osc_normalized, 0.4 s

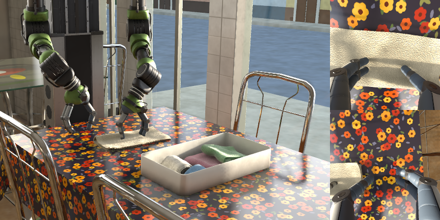R 371 -198 878, 17 0 -98, 0 -100 0, 48, tips 0 -33 145, 12 32 146, -12 32 147. L 339 36 808, -1 0 -100, 0 -100 0, 71, tips 0 45 146, 12 -44 147, -12 -44 147. Base. Camera 1882 -880 1391, -79 55 -26, 57 82 2

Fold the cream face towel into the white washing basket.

[0.000, 0.000, 0.000, 0.000, 0.000, 0.000, 0.24, 0.000, 0.000, 0.000, 0.000, 0.000, 0.000, 0.000, 0.000, 0.000, 0.001, -0.002, -0.019, 0.000, 0.000, 0.000, -0.14, 0.000, 0.000, 0.000, 0.000, 0.000, 0.000, 0.000, 0.000, 0.000, 0.000, 0.000, 0.000]
